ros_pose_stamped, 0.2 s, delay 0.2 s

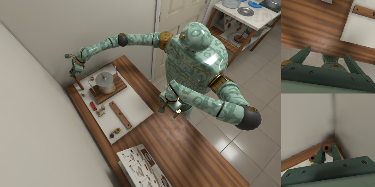R 737 -520 165, 70 -19 -69, -26 -97 0, 21. L 400 139 247, -1 0 -100, 1 -100 0, 110. Base. Camera 709 316 1004, -28 -40 -87, -80 61 -2
right_pose: {position: {x: 0.7373, y: -0.5200, z: 0.1653}, orientation: {x: 0.911, y: -0.118, z: 0.390, w: 0.053}}
right_gripper: {position: 0.0207}
left_pose: {position: {x: 0.4000, y: 0.1392, z: 0.2471}, orientation: {x: -1.000, y: -0.004, z: 0.004, w: 0.002}}
left_gripper: {position: 0.1100}
base: {forward: 0.0000, left: 0.0000, turn_left: 0.000}

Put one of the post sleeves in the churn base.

right_pose: {position: {x: 0.6907, y: -0.4762, z: 0.2370}, orientation: {x: 0.932, y: -0.091, z: 0.348, w: 0.035}}
right_gripper: {position: 0.0003}
left_pose: {position: {x: 0.3997, y: 0.1393, z: 0.2475}, orientation: {x: -1.000, y: -0.004, z: 0.004, w: 0.001}}
base: {forward: 0.0001, left: 0.0001, turn_left: 0.000}
